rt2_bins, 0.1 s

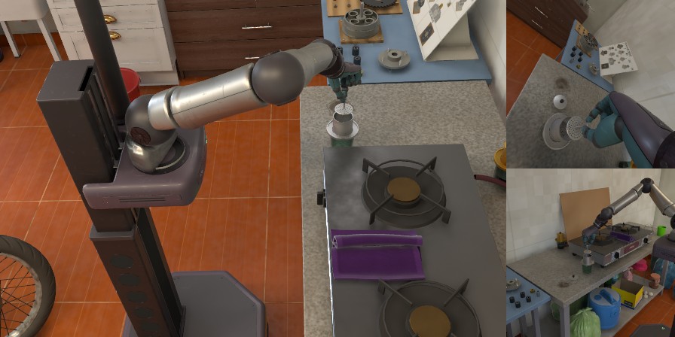R 524 295 212, 19 -8 -98, 41 91 1, 1, tips 15 35 124, 16 58 125, 7 45 63, -10 43 56, -22 42 51. Base. Camera 371 -924 1187, -7 70 -72, 100 2 -8

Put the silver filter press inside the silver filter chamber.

0 127 128 123 128 126 128 255 128 128 128 128 128 128 128 128 128 128 128 128 128 128 128 128 128 128
